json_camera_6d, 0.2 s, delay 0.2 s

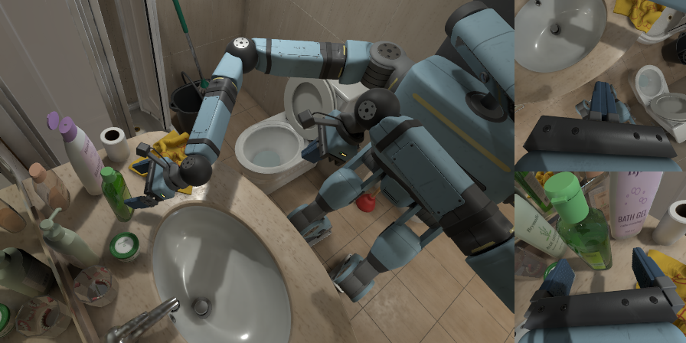R -308 36 771, -93 22 29, -3 -84 54, 94. L 119 -36 665, -55 43 71, 5 -83 55, 0. Camera 1755, 15 -54 -83
{"right": {"position": [-0.308, 0.036, 0.771], "rotation": [-0.360, -0.495, -0.791, -0.031, -0.841, 0.540], "gripper": 0.094}, "left": {"position": [0.119, -0.036, 0.665], "rotation": [-0.831, -0.341, -0.440, 0.052, -0.835, 0.548], "gripper": 0.000}}

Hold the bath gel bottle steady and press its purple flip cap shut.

{"right": {"position": [-0.309, -0.048, 0.760], "rotation": [-0.284, -0.435, -0.854, -0.229, -0.834, 0.501], "gripper": 0.094}, "left": {"position": [0.119, -0.036, 0.665], "rotation": [-0.831, -0.341, -0.440, 0.052, -0.834, 0.549], "gripper": 0.000}}
